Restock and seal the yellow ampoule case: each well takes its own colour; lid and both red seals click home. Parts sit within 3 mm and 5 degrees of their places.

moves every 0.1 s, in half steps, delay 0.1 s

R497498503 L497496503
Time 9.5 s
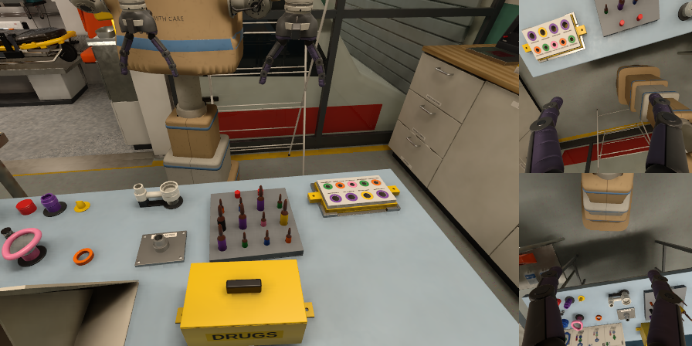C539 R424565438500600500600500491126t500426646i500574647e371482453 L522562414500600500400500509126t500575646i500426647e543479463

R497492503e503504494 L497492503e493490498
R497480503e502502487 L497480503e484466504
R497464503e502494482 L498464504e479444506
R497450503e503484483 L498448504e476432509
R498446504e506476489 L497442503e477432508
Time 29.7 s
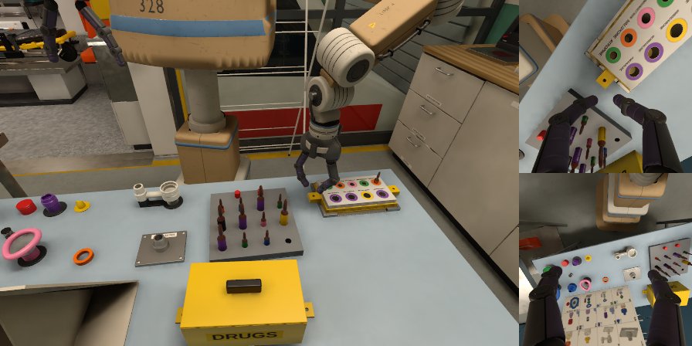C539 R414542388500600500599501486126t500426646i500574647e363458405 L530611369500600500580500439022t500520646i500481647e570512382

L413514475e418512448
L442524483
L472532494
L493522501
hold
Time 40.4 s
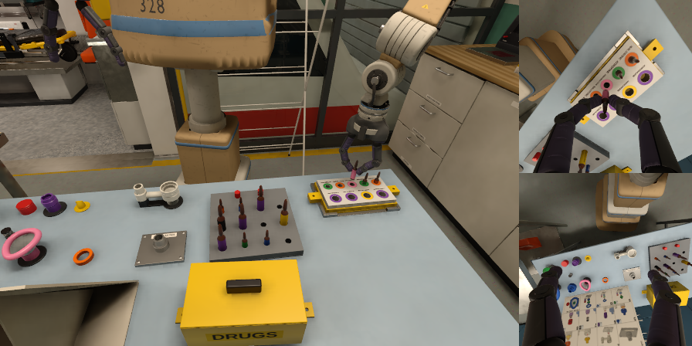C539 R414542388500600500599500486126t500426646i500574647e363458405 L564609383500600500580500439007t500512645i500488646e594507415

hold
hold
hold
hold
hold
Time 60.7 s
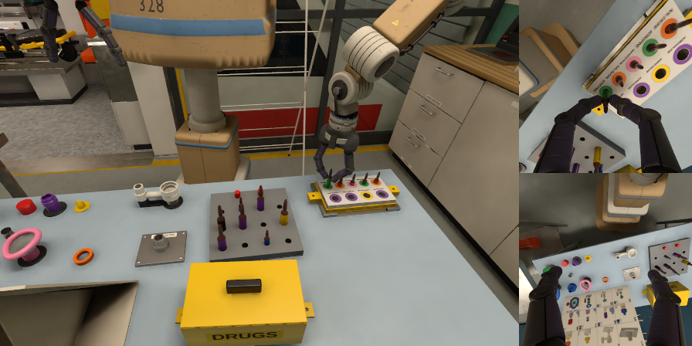C539 R414542388500600500599500486126t500426646i500574647e363458405 L547612381500600500580500440008t500513646i500488647e586510399

L497506503
L499508501
L500508503
L500506503
L499506501
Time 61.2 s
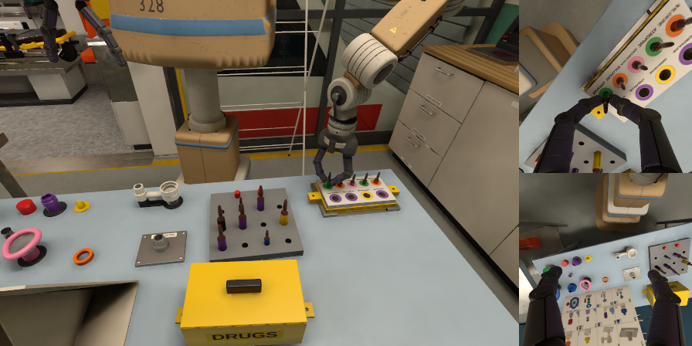C539 R414542388500600500599500486126t500426646i500574647e363458405 L547615381500600500580500439008t500513646i500488647e586511399

L497508503
L497506503
L497502503
hold
L499498501
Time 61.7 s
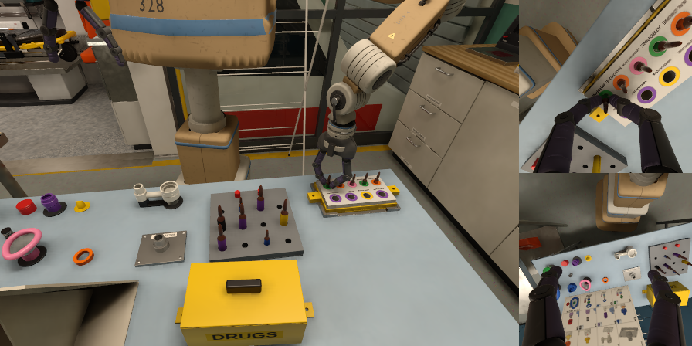C539 R414542388500600500599500486126t500426646i500574647e363458405 L547617381500600500580500440008t500513646i500488647e585512398

hold
Lt500497498i500505498
Lt500499500i500502500
L499494501t500501500i500499500
L499492501t500503500i500497500
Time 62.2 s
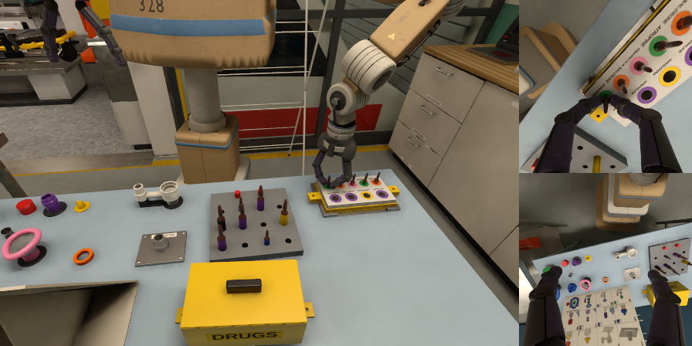C539 R414542388500600500599500486126t500426646i500574647e363458405 L547617381500600500580500440009t500514646i500488647e585512398

L496490501t500505500i500495500
L482476498t500509500i500490500
L462462489t500506500i500492500
L434464477
L413472466
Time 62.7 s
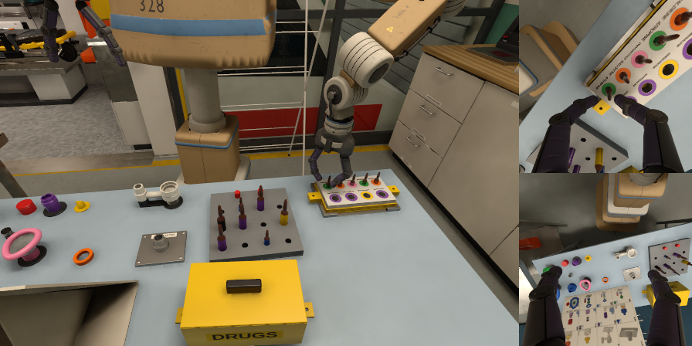C539 R414542388500600500599500486126t500426646i500574647e363458405 L542612379500600500580500440027t500522646i500479647e582510393

L403482465
L399486463e410500422
L401492465e403498429
L403494465e407500442
L403500465
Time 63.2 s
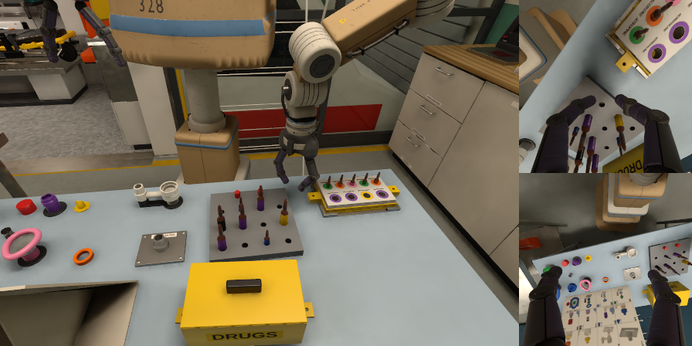C539 R414542388500600500599500486126t500426646i500574647e363458405 L518609369500600500580500440028t500523646i500478647e560510374

L410508469500500500500
L440524480
L471532492
L494524500
hold
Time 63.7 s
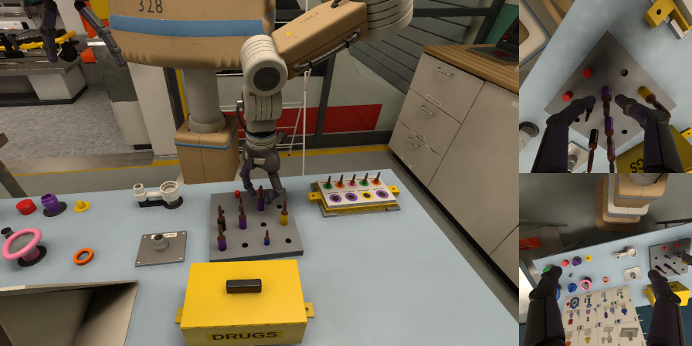C539 R414542388500600500599500486126t500426646i500574647e363458405 L502614363501600501580500440028t500523646i500478647e546515369

hold
hold
hold
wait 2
L501498501
hold
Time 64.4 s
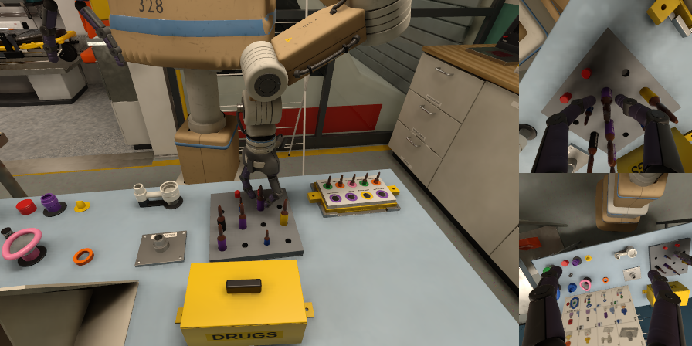C539 R414542388500600500599500486126t500426646i500574647e363458405 L502615363500600500580500440028t500523646i500478647e546515370

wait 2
Lt500496500i500505500
L501496501
Lt500496500i500505500
Lt500496500i500505500
L500498503t500496500i500505500
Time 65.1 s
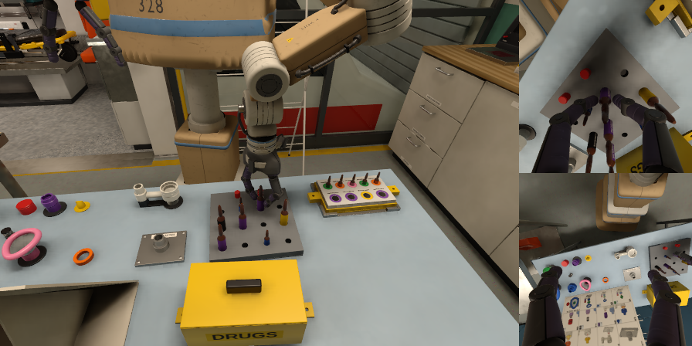C539 R414542388500600500599500486126t500426646i500574647e363458405 L503615363500600500580500440019t500518646i500483647e547515370

Lt500496500i500506500
Lt500499500i500504499
L500494503t500495498i500509496
L500472503t500491496i500515493
L503444503t500489495i500516493
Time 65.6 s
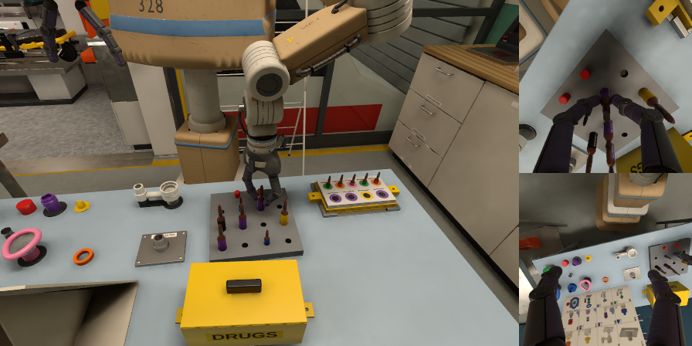C539 R414542388500600500599500486126t500426646i500574647e363458405 L503613363500600500580500439013t500516646i500486646e547514370

L515418505t500488495
L534410507t500489496
L566436512i500516493
L597472515e589476545
L617496519e597490557
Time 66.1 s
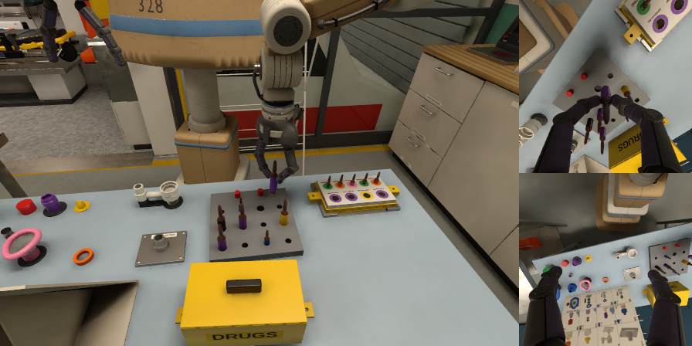C539 R414542388500600500599500486126t500426646i500574647e363458405 L516597365500600500580500440012t500515646i500486646e562504375

L620504519e594496568
L615506520
L617506519
L617506519
L614504519
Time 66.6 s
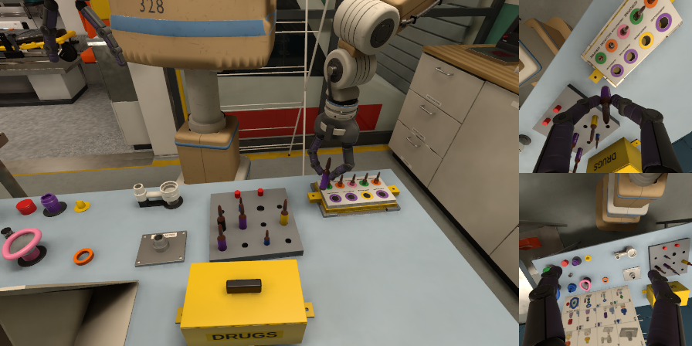C539 R414542388500600500599500486126t500426646i500574647e363458405 L547599369499600500580501440012t500515646i500486646e585504396

L614504519
L617504519
L614508519
L607512517
L573524513
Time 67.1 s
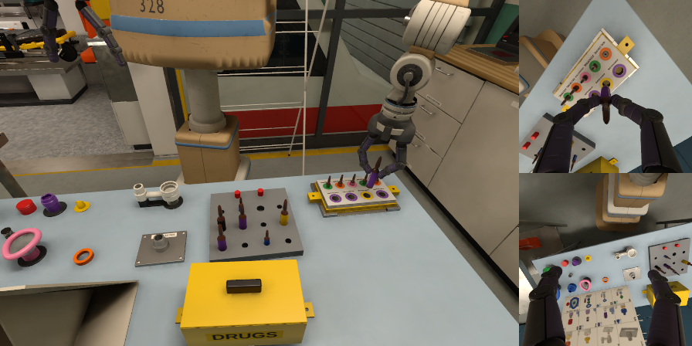C539 R414542388500600500599500486126t500426646i500574647e363458405 L576602374499600500580501440012t500515646i500486646e594505416

L542534507
L514524503
L501508501
hold
hold
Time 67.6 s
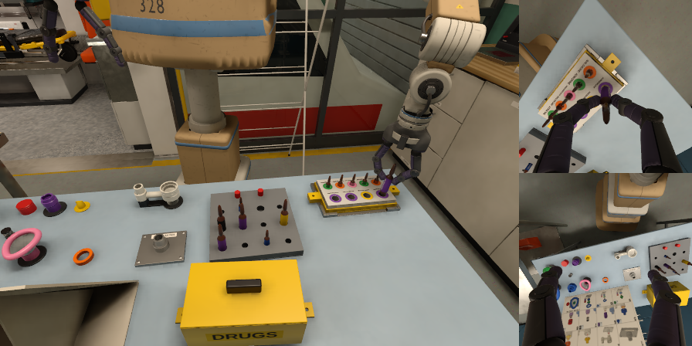C539 R414542388500600500599500486126t500426646i500574647e363458405 L582607374500600500580500440012t500515646i500486646e595506417

hold
hold
L496496501
L494496500
L496496501
hold
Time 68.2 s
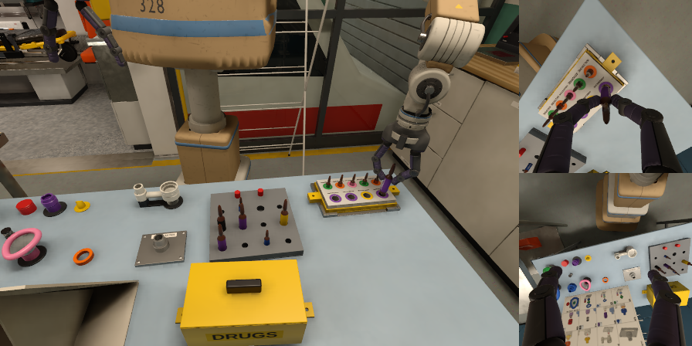C539 R414542388500600500599500486126t500426646i500574647e363458405 L581607374500600500580500440012t500515646i500486646e594506417

hold
hold
L499500501
L499502501
L499506501
L499506501
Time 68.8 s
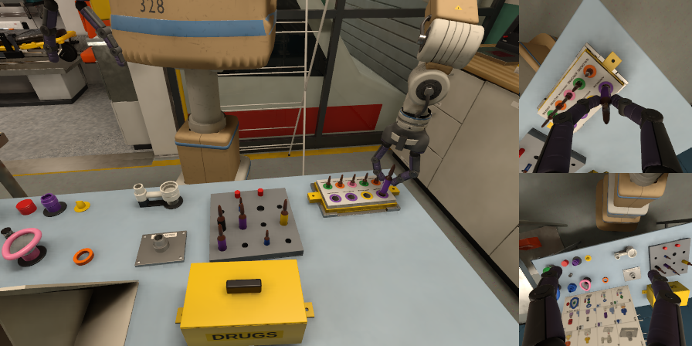C539 R414542388500600500599500486126t500426646i500574647e363458405 L581608374500600500580500440012t500515646i500486646e594507416

L499508501
L497508503
L498506504
L500506503
L499508501
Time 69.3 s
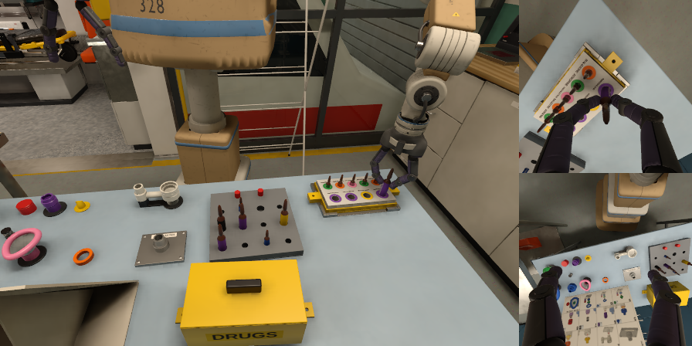C539 R414542388500600500599500486126t500426646i500574647e363458405 L581611374500600500580500440012t500515646i500486646e594507415

L497508503
L497506503
L499506501
L500508503
L498506504
